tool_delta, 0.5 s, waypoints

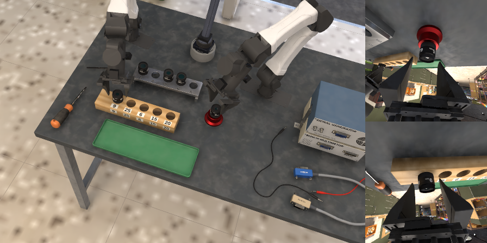R -145 1114 836, -3 85 -52, 100 -1 -8, 60. L 207 1098 789, -48 82 -32, 56 0 -83, 60. Camera 1181, 6 84 55, 100 -8 0

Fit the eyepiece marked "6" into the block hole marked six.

R500462440509498514500 L516501527500500501496
